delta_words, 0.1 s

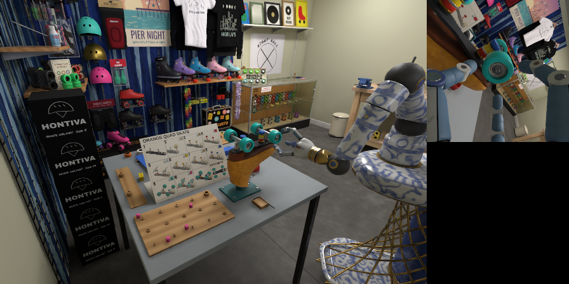R 305 387 900, -53 0 85, 74 -50 46, 70, tips 0 -43 147, 37 21 147, -38 21 147. Base. Camera 1424, 0 40 92, 100 0 0

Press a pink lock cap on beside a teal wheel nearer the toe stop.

R open 1t500500500i500500500m499500500 B500500500
